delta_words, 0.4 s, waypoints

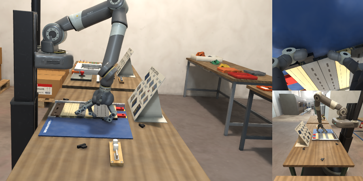R -153 529 1489, -11 98 17, -97 -15 20, 43, tips 0 -34 158, 30 125 157, 0 32 160, -30 124 157. Base. Camera 541, 2 23 97, 100 -9 0

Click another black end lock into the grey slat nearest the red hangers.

R left 6 away 17 cw 2 tipleft 1 close 1t500500499i500500500m500500500r500501499 B500500500
